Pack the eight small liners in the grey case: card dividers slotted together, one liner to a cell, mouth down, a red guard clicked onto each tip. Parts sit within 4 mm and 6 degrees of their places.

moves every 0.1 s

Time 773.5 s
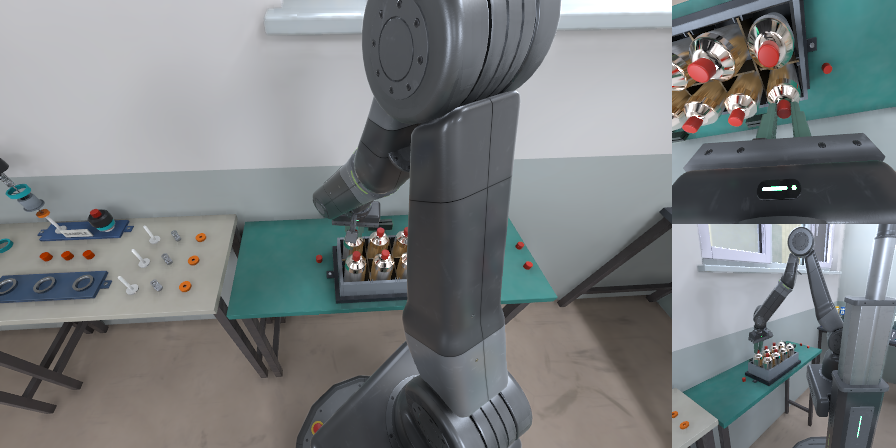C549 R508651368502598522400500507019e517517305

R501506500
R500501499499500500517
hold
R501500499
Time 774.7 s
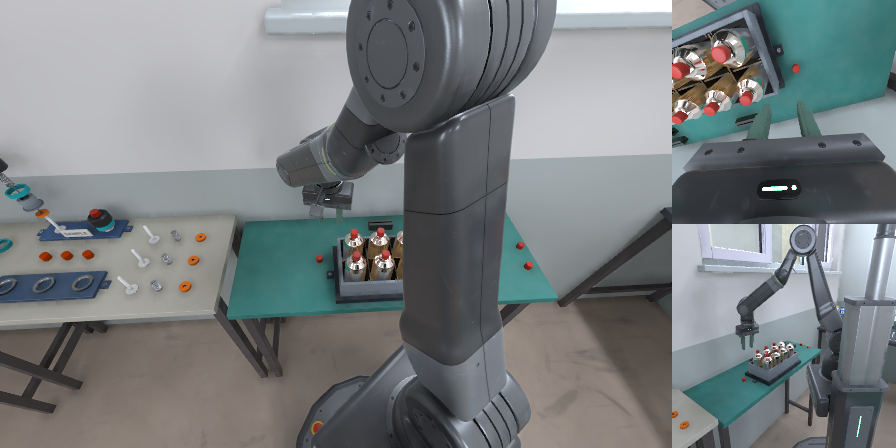C549 R489640370501599511401500517036e514516301

R469532504495505501500
R487547501
R497554500499501500500
R501553499
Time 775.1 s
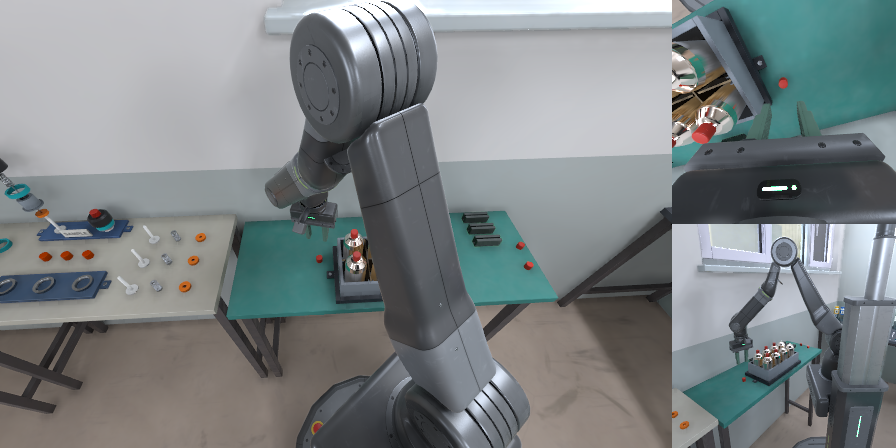C549 R483661371502600506402501521036e502527313

R501546499
R501536499
R501520499
hold
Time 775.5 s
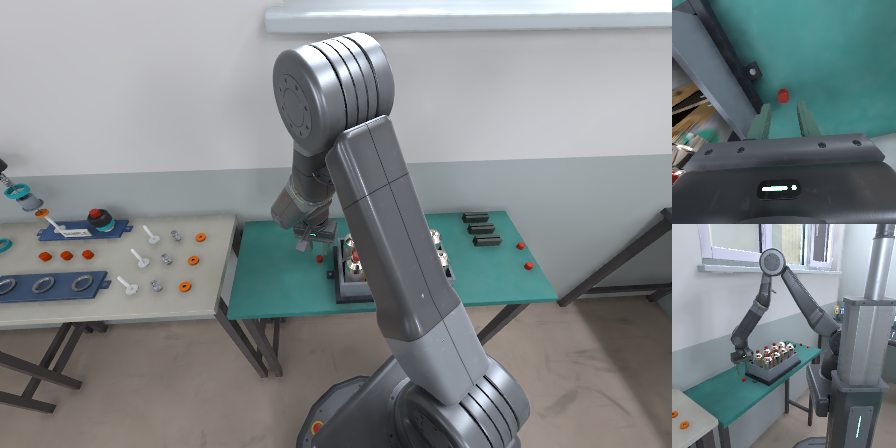C549 R483674370502600507402501521036e496536322

hold
hold
R501512500496500501500
R501525500493500502500
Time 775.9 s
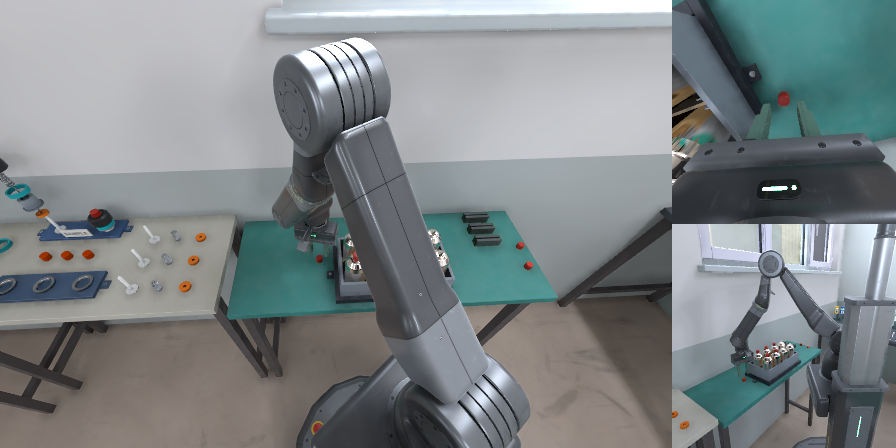C549 R483678371501600503402500521036e495537324

R501526500
R501520500
R501511499
hold
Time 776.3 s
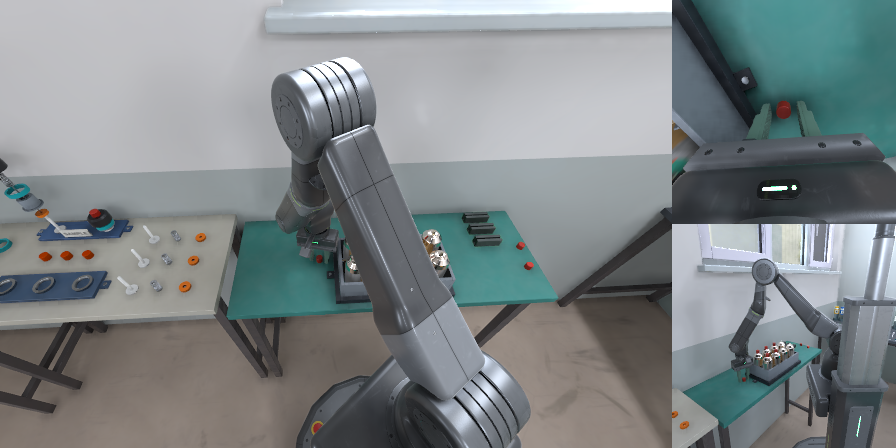C549 R484686370500600500402500521036e493544329

hold
R501499499500500500464
hold
hold
hold
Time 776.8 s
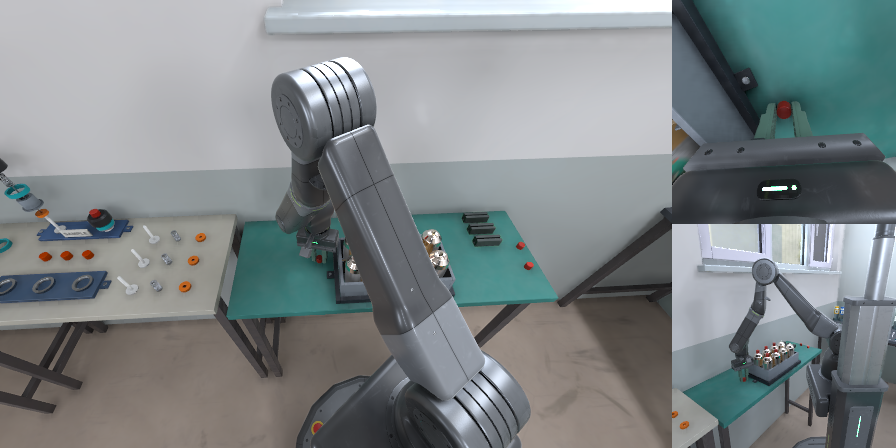C549 R484685370500600500402500521019e493544329

hold
hold
R500497500
R500483500
R501467499
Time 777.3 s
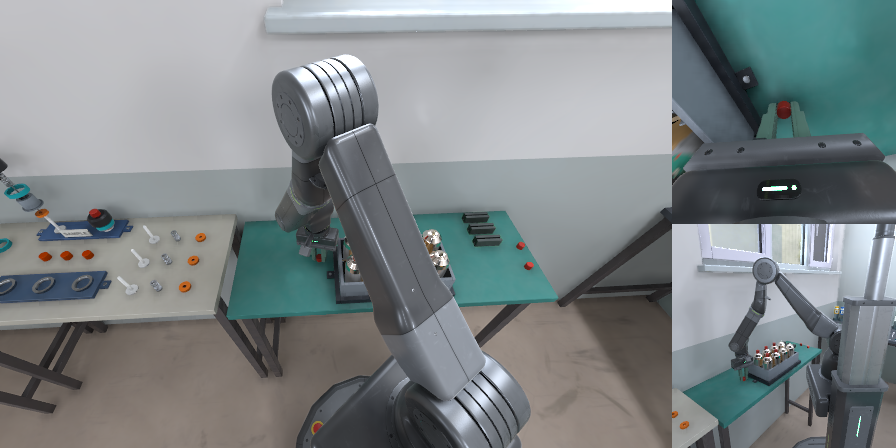C549 R484682370500600500402500521018e494542328

R501455498
R501449499
R502447499499500500500
R506448498
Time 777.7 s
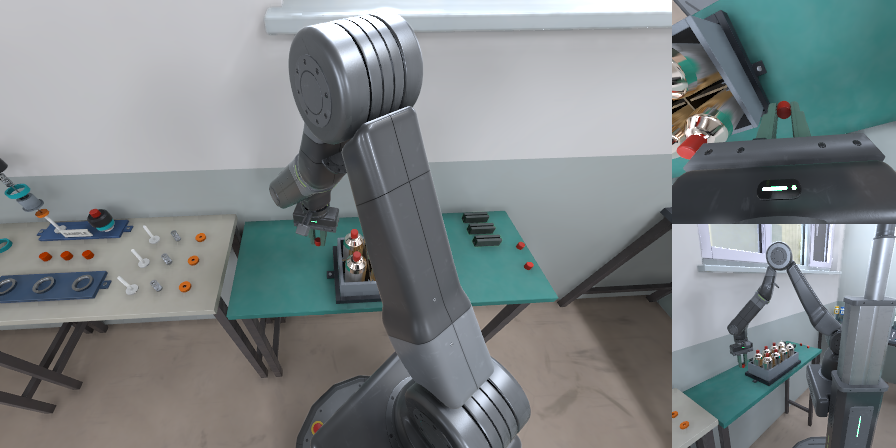C549 R484661370500600500402500521018e502529316

R518455495
R532465490
R543478486
R549489485
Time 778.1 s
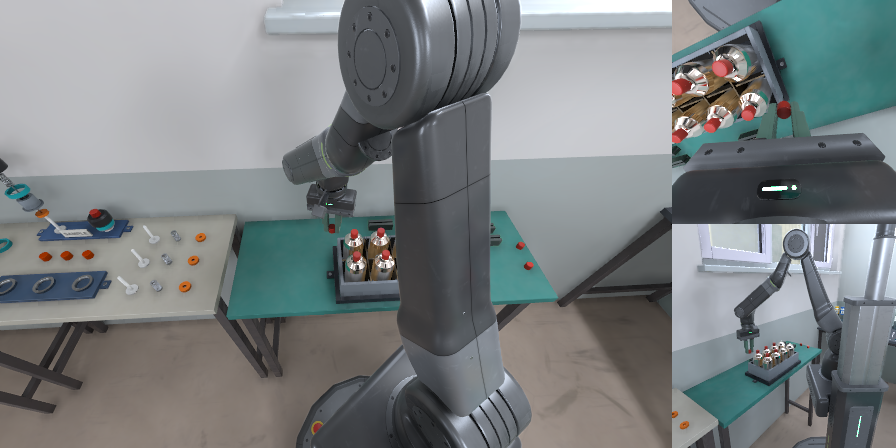C549 R496645366500600500402500521018e514519306

R552496484
R552499484
R552500483
R552500483
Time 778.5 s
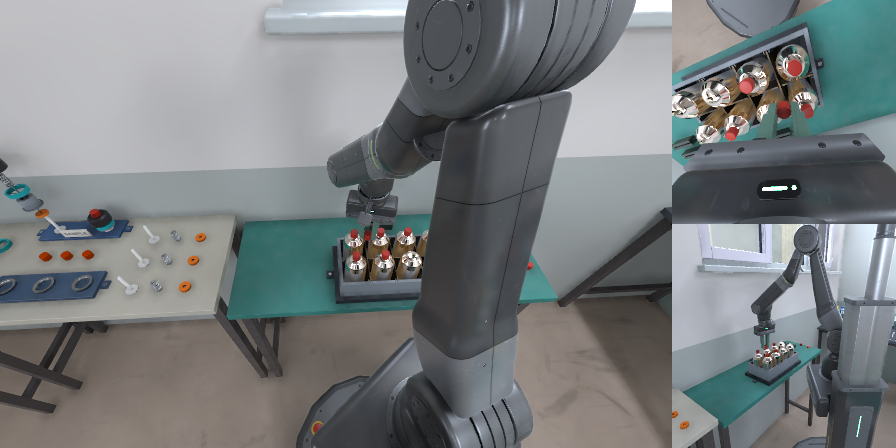C549 R519644359499600500402500521018e525514300

R552501484
R551503484
R544504486
R534504489
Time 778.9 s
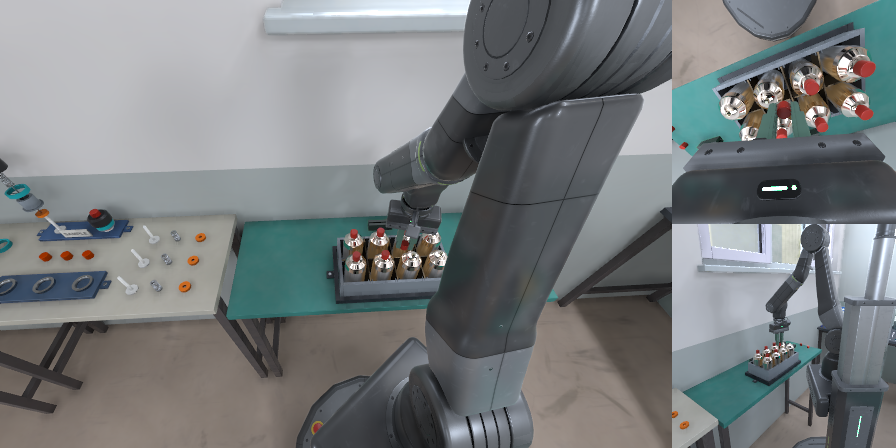C549 R540645353499600500402499521018e534512298

R518502494
hold
R500500499
hold
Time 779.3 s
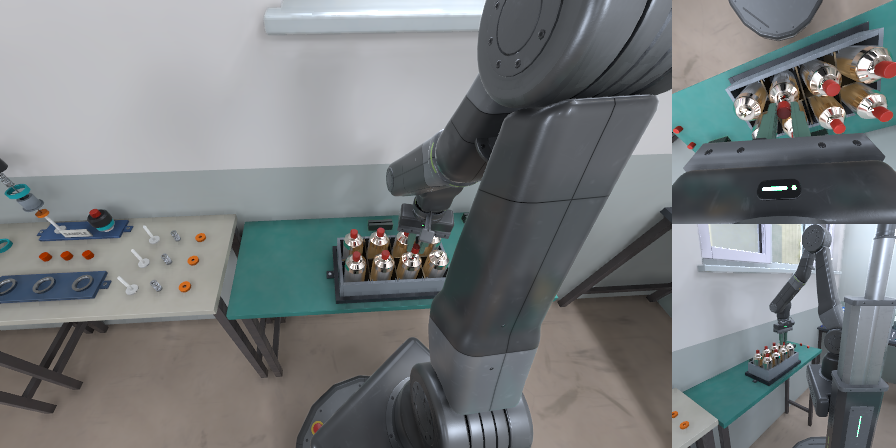C549 R545646351500600500402500521018e535512298

hold
R501504499
R500508499
R500509500
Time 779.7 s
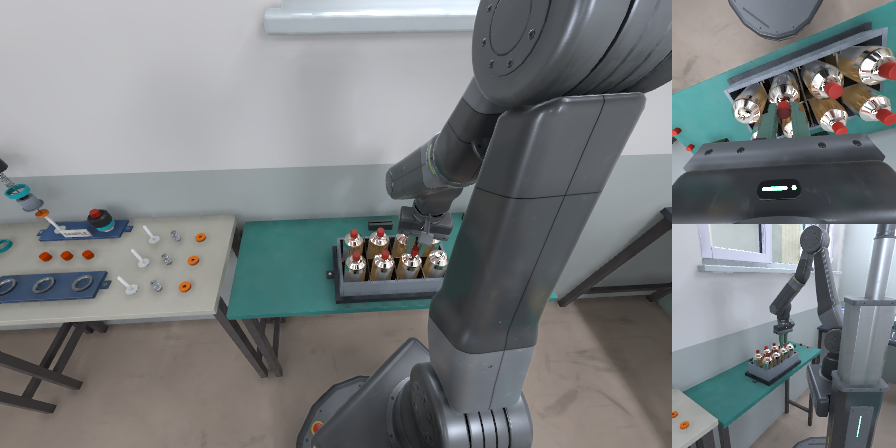C549 R545648351500600500402500521018e535513300

R500508500
R501508499
R501508499
R500508499
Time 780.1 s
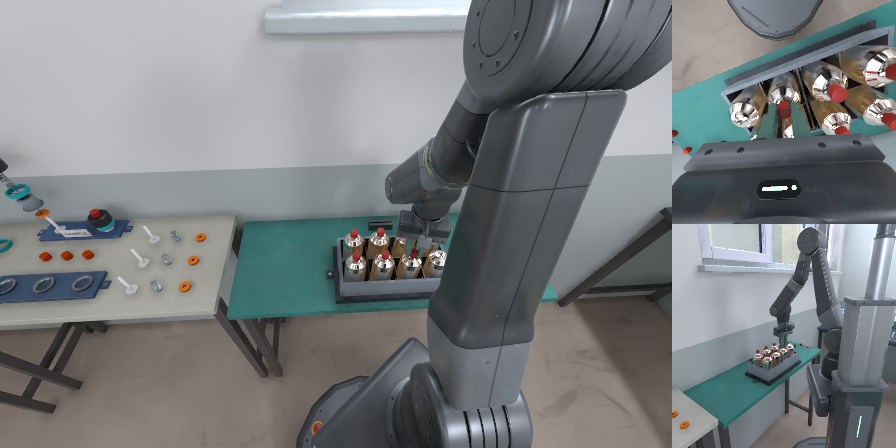C549 R545651351500600500402500521018e535514303

R500510499
R501511499
hold
hold
hold
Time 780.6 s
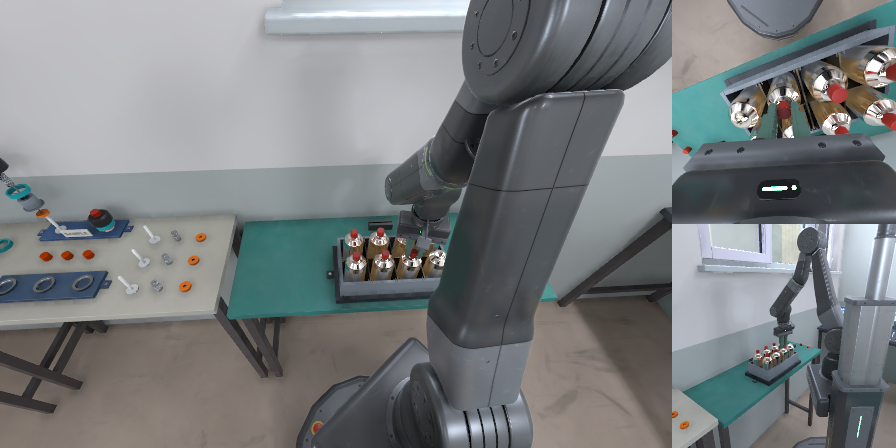C549 R545651352500600500402500521018e535514304

R501505499
R501501499500500500518
hold
hold
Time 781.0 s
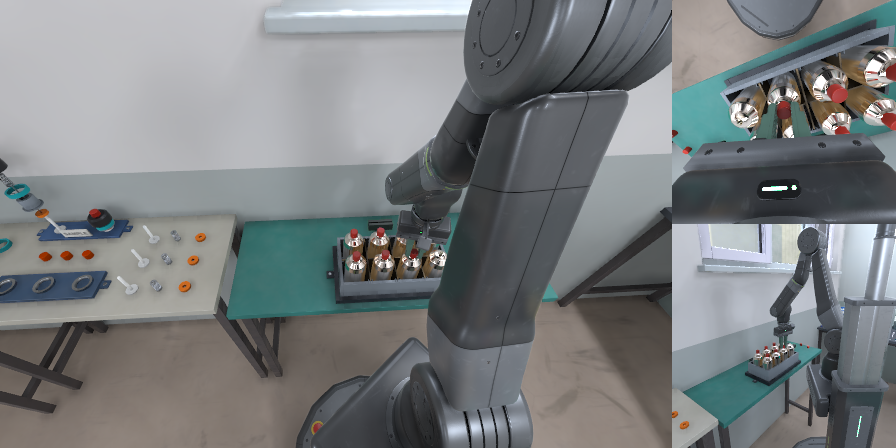C549 R545651351500600500402500521029e535514303

R500500500
R500496500
R501484500
R505472501
